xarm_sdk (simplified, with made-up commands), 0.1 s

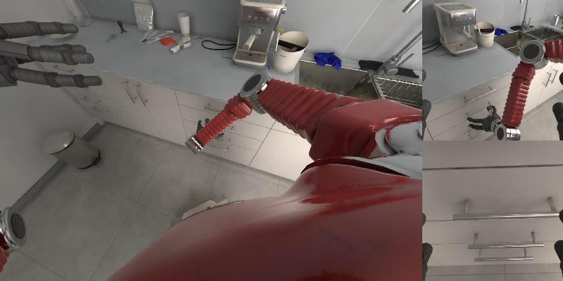R 544 -246 722, 59 -59 -55, -71 -70 0, 126, tips 19 -74 146, 18 74 146, -18 74 146, -18 -74 146. L 447 71 1245, 18 -95 -27, -98 -19 2, 126, tips 18 74 147, 18 -74 147, -18 -74 147, -18 74 147. Camera 89 -30 1380, 48 -23 -84, -43 -90 0
right.set_servo_cartesian([543.6, -245.9, 722.5, -179.8, -56.9, -45.5])
right.set_gripper_position(850)
right.move_thumb(18.6, -73.7, 146.4)
right.move_index(18.4, 73.9, 146.2)
right.move_middle(-18.4, 74.3, 146.1)
right.move_ring(-18.4, -74.1, 146.3)
left.set_servo_cartesian([447.2, 71.5, 1245.0, 175.6, -74.3, -74.8])
left.set_gripper_position(850)
left.move_thumb(18.4, 74.0, 146.6)
left.move_index(18.4, -74.1, 146.5)
left.move_middle(-18.4, -74.1, 146.5)
left.move_ring(-18.4, 74.1, 146.5)

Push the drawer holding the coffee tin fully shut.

right.set_servo_cartesian([536.5, -238.9, 728.0, -180.0, -57.0, -45.4])
right.move_thumb(18.6, -74.0, 146.2)
right.move_index(18.4, 73.8, 146.4)
right.move_middle(-18.4, 74.2, 146.2)
right.move_ring(-18.4, -74.4, 146.5)
left.set_servo_cartesian([447.3, 71.4, 1245.0, 175.7, -74.3, -75.0])
